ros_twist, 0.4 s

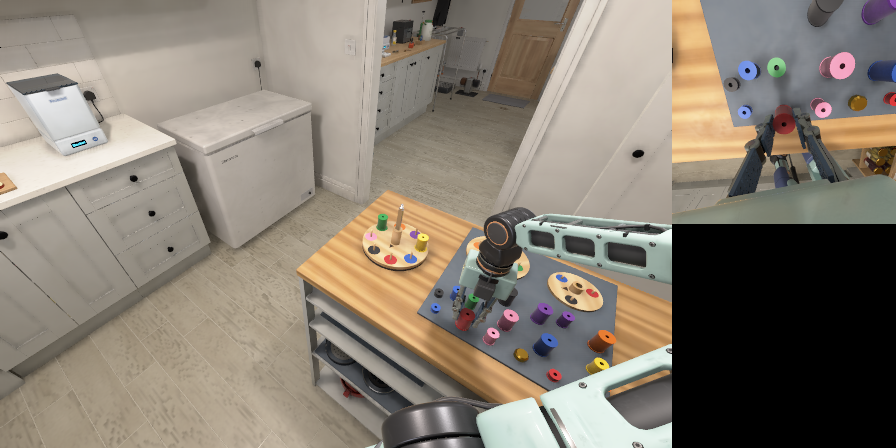R 312 -292 946, -1 0 -100, -67 -74 1, 32. Base. Camera 1 115 1582, 74 -18 -65, -24 -97 0

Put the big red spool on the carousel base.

twist: {linear: {x: 0.189, y: 0.070, z: 0.051}, angular: {x: 0.00, y: -0.01, z: 0.00}}
gripper: {position: 0.027}
cmd_vel: {linear: {x: 0.000, y: 0.000}, angular: {z: 0.000}}
